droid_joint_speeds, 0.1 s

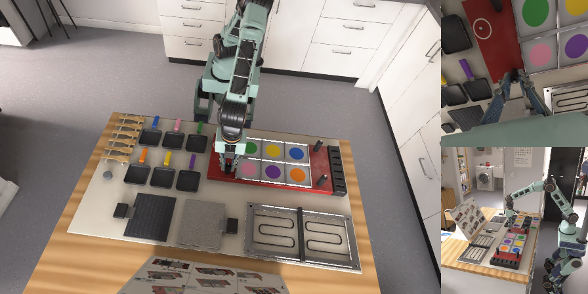R joints -28 34 -29 91 18 61 172, 554 73 88, 0 1 -100, -4 100 1, 21. Torso joints 355. Base. Camera 1036 79 892, -57 -5 -82, -13 99 4

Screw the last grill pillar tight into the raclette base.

[-0.01, -0.01, 0.00, 0.01, -0.01, -0.01, 0.01, 0.74, 0.000, 0.000, 0.000, 0.00]
